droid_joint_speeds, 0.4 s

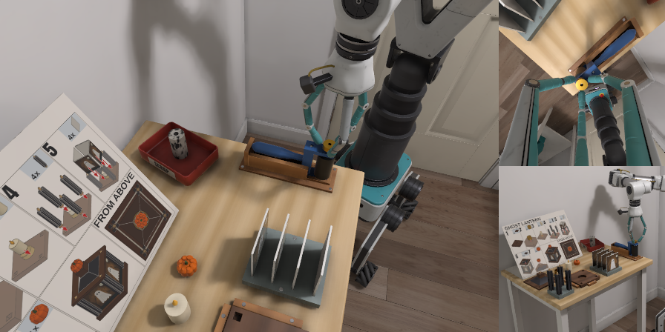R joints 108 29 -90 123 100 -89 -124, 478 0 111, 0 0 -100, -78 -63 0, 30, tips 0 -22 199, 18 11 199, -19 11 200. Torso joints 253. Base. Camera 934 174 598, -49 -41 -77, -64 77 0

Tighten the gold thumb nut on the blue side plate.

[-0.04, 0.00, 0.04, -0.01, -0.02, -0.03, -0.83, 0.89, 0.000, 0.016, 0.000, -0.010, -0.005, 0.000, 0.015, -0.009, 0.000, 0.000, 0.000, 0.000, 0.000]
